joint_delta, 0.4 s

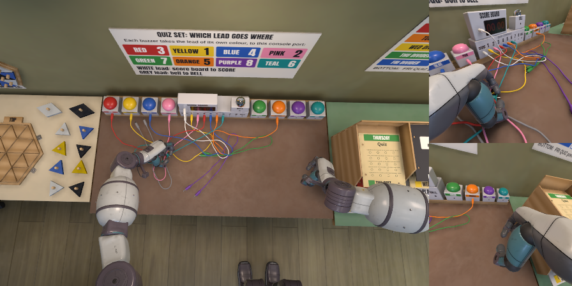R joints 105 39 -97 117 53 -83 118, 659 -44 160, -6 28 -96, 84 -50 -20, 10, tips 24 37 133, 26 80 135, 9 54 92. L joints 85 61 -90 54 145 -53 -52, 739 551 1, -17 -40 -90, -91 41 -1, 6, tips 26 -40 132, 27 -79 134, 9 -54 89. Torso joints 492. Base. Camera 544 339 1236, 22 0 -98, 2 -100 1

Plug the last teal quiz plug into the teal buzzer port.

R501501500501501500500501t500500500i500500499m500501500 L522534497565468513550496t499500500i499502501m500500499 B500500501
